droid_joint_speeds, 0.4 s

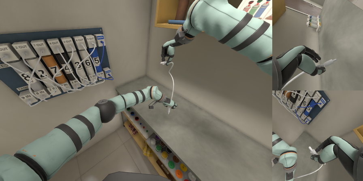R joints 98 55 -57 90 117 -96 57, 523 -108 1331, 0 -1 -100, 86 51 0, 3, tips 14 28 104, 14 49 105, 6 38 53. L joints 77 2 -69 42 -83 45 85, 530 -200 1006, 39 -28 -88, 33 93 -15, 25, tips 13 -20 104, 17 -58 105, 3 -58 105. Torso joints 361. Base. Head 4 38. Camera 95 4 1503, 77 6 -64, 7 -100 0

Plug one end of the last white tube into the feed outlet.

[0.00, 0.00, 0.00, 0.00, 0.00, 0.00, 0.00, 1.00, 0.000, 0.000, 0.000, 0.000, 0.000, 0.000, 0.000, 0.000, 0.000, 0.00, 0.02, -0.01, 0.04, -0.01, -0.01, 0.05, 0.68, 0.000, 0.000, 0.000, 0.000, 0.000, 0.000, 0.000, 0.000, 0.000, 0.000, 0.000, 0.000, 0.000, 0.00, 0.00]
